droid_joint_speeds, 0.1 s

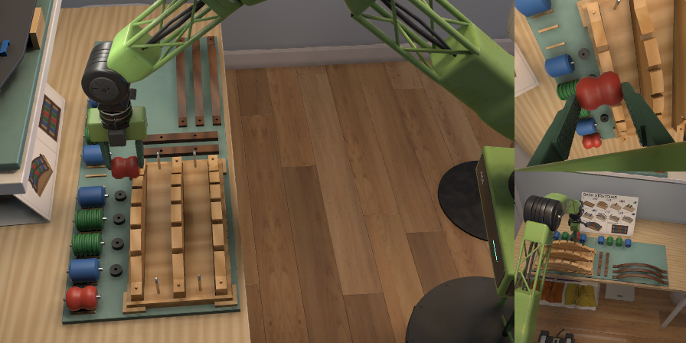R joints -3 46 86 0 47 -97, 963 39 954, 1 0 -100, -98 -18 0, 57. Torso joints 648. Base. Camera 605 1011 2001, 5 -68 -73, -100 -9 1

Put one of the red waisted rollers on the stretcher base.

[-0.18, -0.18, 0.50, 0.00, -0.32, 0.18, 0.55, 0.000, 0.000, 0.000, 0.00]
